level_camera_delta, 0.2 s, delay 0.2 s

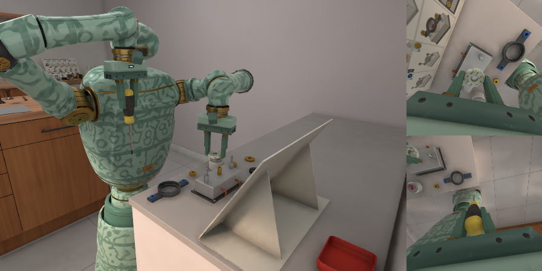R -216 151 717, -1 100 1, -64 0 -77, 29. L 46 304 730, -1 100 0, -91 -1 42, 43. Base. Camera 447, 1 32 95, 100 -2 0

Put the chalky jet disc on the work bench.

R500500500500500500490 L441501427500473500493 B500500500
